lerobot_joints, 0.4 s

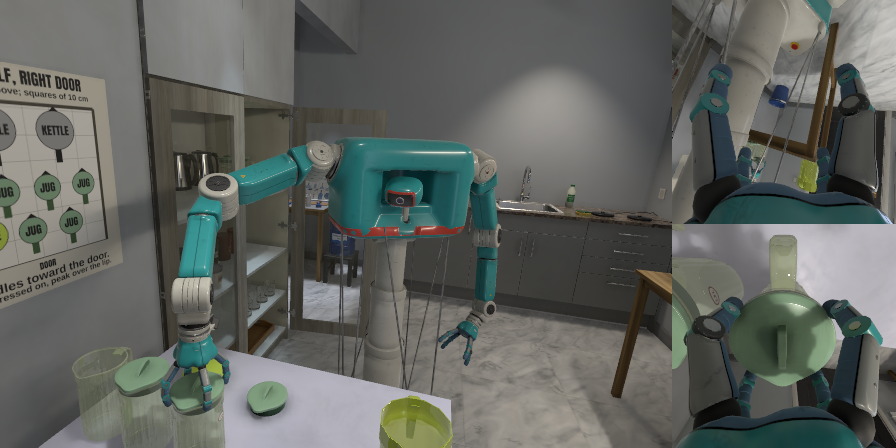R joints 38 70 -66 62 91 -58 -27, 416 -590 946, 0 -1 -100, 91 42 0, 102, tips 0 -62 124, 58 0 123, 0 54 123, -56 0 123. L joints -19 31 -48 45 -31 40 -10, 21 281 686, 24 -68 -69, 18 73 -66, 126, tips 0 73 123, 73 0 123, 0 -73 123, -73 0 123. Torso joints 671. Base. Camera 1122 -486 1476, -94 24 -24, 24 97 4
{"right_j1.pos": 38.0, "right_j2.pos": 69.7, "right_j3.pos": -66.4, "right_j4.pos": 62.3, "right_j5.pos": 91.1, "right_j6.pos": -58.3, "right_j7.pos": -26.7, "right_grip.pos": 81, "right_thumb_x.pos": 0.0, "right_thumb_y.pos": -61.7, "right_thumb_z.pos": 123.9, "right_index_x.pos": 58.2, "right_index_y.pos": 0.0, "right_index_z.pos": 123.3, "right_middle_x.pos": 0.0, "right_middle_y.pos": 53.8, "right_middle_z.pos": 123.5, "right_ring_x.pos": -55.9, "right_ring_y.pos": 0.0, "right_ring_z.pos": 123.4, "left_j1.pos": -18.8, "left_j2.pos": 30.8, "left_j3.pos": -47.9, "left_j4.pos": 45.1, "left_j5.pos": -30.9, "left_j6.pos": 40.3, "left_j7.pos": -10.4, "left_grip.pos": 100, "left_thumb_x.pos": 0.0, "left_thumb_y.pos": 72.7, "left_thumb_z.pos": 123.1, "left_index_x.pos": 72.8, "left_index_y.pos": 0.0, "left_index_z.pos": 123.1, "left_middle_x.pos": 0.0, "left_middle_y.pos": -72.8, "left_middle_z.pos": 123.1, "left_ring_x.pos": -72.7, "left_ring_y.pos": 0.0, "left_ring_z.pos": 123.1, "t1.pos": 671.2, "forward.pos": 0.0, "left.pos": 0.0, "turn_left.pos": 0.0}

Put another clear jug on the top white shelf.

{"right_j1.pos": 42.2, "right_j2.pos": 79.0, "right_j3.pos": -67.1, "right_j4.pos": 74.4, "right_j5.pos": 92.7, "right_j6.pos": -62.9, "right_j7.pos": -21.8, "right_grip.pos": 69, "right_thumb_x.pos": 0.0, "right_thumb_y.pos": -49.6, "right_thumb_z.pos": 125.5, "right_index_x.pos": 37.5, "right_index_y.pos": 0.0, "right_index_z.pos": 123.3, "right_middle_x.pos": 0.0, "right_middle_y.pos": 34.7, "right_middle_z.pos": 123.2, "right_ring_x.pos": -36.3, "right_ring_y.pos": 0.0, "right_ring_z.pos": 123.1, "left_j1.pos": -18.9, "left_j2.pos": 31.0, "left_j3.pos": -47.9, "left_j4.pos": 45.4, "left_j5.pos": -30.9, "left_j6.pos": 40.2, "left_j7.pos": -10.3, "left_grip.pos": 100, "left_thumb_x.pos": 0.0, "left_thumb_y.pos": 72.7, "left_thumb_z.pos": 123.1, "left_index_x.pos": 72.8, "left_index_y.pos": 0.0, "left_index_z.pos": 123.1, "left_middle_x.pos": 0.0, "left_middle_y.pos": -72.8, "left_middle_z.pos": 123.1, "left_ring_x.pos": -72.7, "left_ring_y.pos": 0.0, "left_ring_z.pos": 123.1, "t1.pos": 670.5, "forward.pos": 0.0, "left.pos": 0.0, "turn_left.pos": 0.0}
